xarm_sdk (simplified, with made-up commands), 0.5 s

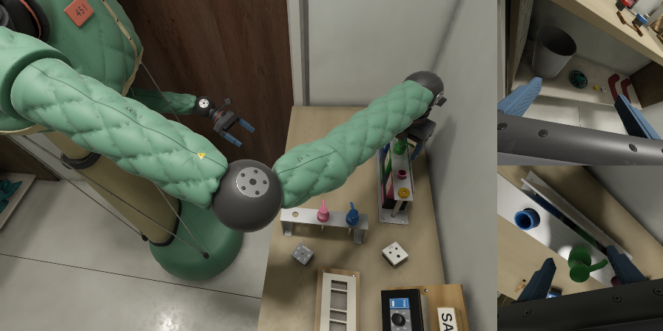R 902 -108 951, 0 0 -100, 71 -70 0, 77. L 397 129 756, 79 -43 -44, -31 -89 33, 110. Base. Camera 640 -683 1693, -19 57 -80, 98 8 -17
right.set_servo_cartesian([902.1, -107.7, 951.2, -179.9, 0.0, 45.6])
right.set_gripper_position(595)
left.set_servo_cartesian([397.1, 129.4, 755.8, 143.7, -56.7, 12.5])
left.set_gripper_position(850)
base.move(0.0, 0.0, 0.0)

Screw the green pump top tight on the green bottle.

right.set_servo_cartesian([902.0, -107.2, 952.2, -180.1, 0.1, 107.1])
left.set_servo_cartesian([397.1, 129.5, 755.8, 143.7, -56.7, 12.5])
base.move(0.0, 0.1, 0.0)
